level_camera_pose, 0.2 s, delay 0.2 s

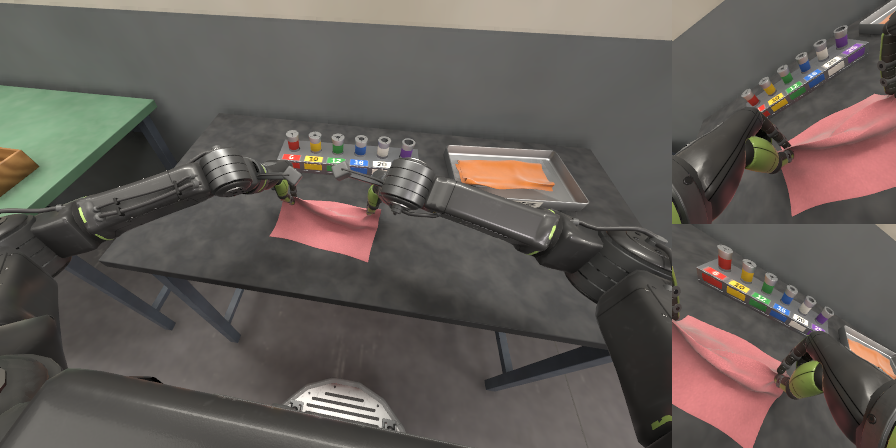R 80 466 410, -17 98 6, 19 -3 98, 0, tips 15 39 124, 17 53 125, 7 45 64, -10 43 57, -22 42 52. L -105 466 442, 19 98 8, -19 11 -98, 0, tips 15 -39 124, 16 -53 125, 6 -45 64, -10 -42 58, -21 -41 52. Base. Head 10 52. Camera 542, 0 79 61, 100 0 0
R520617352483598506519497598000t500500500i500500500m500500500r500500500l500500500 L474616361519598508481511402000t500500500i500500500m500500500r500500500l500500500 B500500500 E500500

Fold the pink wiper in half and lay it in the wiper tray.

R520619350483598506519497598000t500506498i500495499l500499500 L474620361t501494498i501506498l501501501
